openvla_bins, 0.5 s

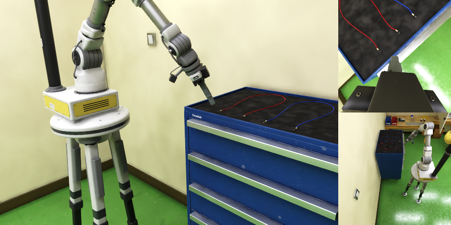R 159 -42 1107, 51 77 40, -7 49 -87, 0. Camera 1334, -5 -95 -31

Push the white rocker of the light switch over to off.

111 76 209 117 98 112 0
